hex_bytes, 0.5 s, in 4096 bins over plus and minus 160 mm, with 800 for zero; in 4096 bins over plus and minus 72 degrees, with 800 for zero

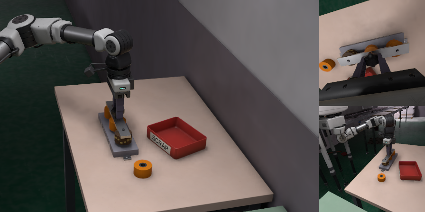R -82 795 1409, 1 100 0, -28 0 96, 33. Camera 882, 3 48 88, 100 -5 0

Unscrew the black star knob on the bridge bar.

80180180080A7FC41AFF9
